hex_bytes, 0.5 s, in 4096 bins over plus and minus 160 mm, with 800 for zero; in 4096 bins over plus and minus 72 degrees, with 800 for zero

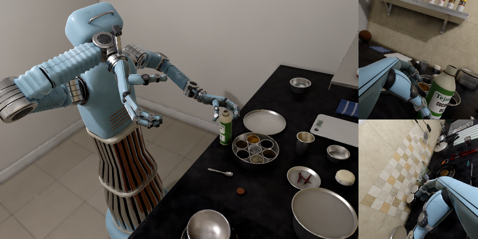R -91 388 614, 97 26 -1, -12 39 -91, 108, tips 16 23 126, 25 155 127, 7 155 127, -11 156 122, -28 156 103. L 140 785 1019, -4 50 -87, -99 10 11, 77, tips 17 -43 128, 25 -135 127, 6 -136 127, -11 -137 122, -28 -140 106. Camera 1730, -6 60 79, 100 10 0

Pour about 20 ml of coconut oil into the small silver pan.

80080080080080080000080080080080080080080080080080080080080080080090A810AF78068027F37557F778A8067FF8657FD7FF8647FF8018657FF802878809
